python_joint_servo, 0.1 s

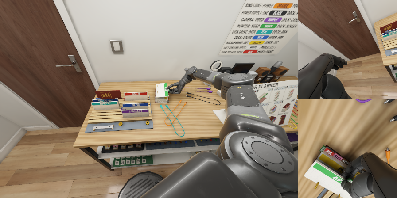R joints 80 64 -103 49 -40 67 -89, 530 -482 72, 49 82 -29, -19 -23 -95, 0, tips 15 39 123, 24 53 125, 7 54 125, -11 43 56, -22 42 51. L joints 32 119 19 117 121 -86 33, 272 340 477, 0 0 -100, -100 0 0, 96, tips 15 12 123, 21 -106 124, 4 -106 125, -13 -107 122, -28 -104 102. Torso joints 308. Base. Head -30 44. Camera 76 -42 581, 61 -36 -71, -50 -87 1
right.servo_j([1.403, 1.120, -1.793, 0.857, -0.691, 1.169, -1.551])
right.gripper.move(0.000)
right.move_thumb(0.015, 0.039, 0.123)
right.move_index(0.024, 0.053, 0.125)
right.move_middle(0.007, 0.054, 0.125)
right.move_ring(-0.011, 0.043, 0.056)
right.move_little(-0.022, 0.042, 0.051)
left.servo_j([0.555, 2.082, 0.340, 2.044, 2.109, -1.506, 0.573])
left.gripper.move(0.096)
left.move_thumb(0.015, 0.012, 0.123)
left.move_index(0.021, -0.106, 0.124)
left.move_middle(0.004, -0.106, 0.125)
left.move_ring(-0.013, -0.107, 0.122)
left.move_little(-0.028, -0.104, 0.102)
torso.move(0.308)
base.move(0.000, 0.000, 0.000)
head.move(-0.519, 0.766)

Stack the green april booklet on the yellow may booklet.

right.servo_j([1.463, 1.107, -1.876, 0.874, -0.724, 1.155, -1.504])
right.move_thumb(0.017, 0.055, 0.117)
right.move_index(0.022, 0.046, 0.122)
right.move_middle(0.005, 0.048, 0.122)
right.move_ring(-0.011, 0.043, 0.055)
right.move_little(-0.021, 0.041, 0.052)
left.servo_j([0.555, 2.082, 0.340, 2.043, 2.109, -1.507, 0.572])
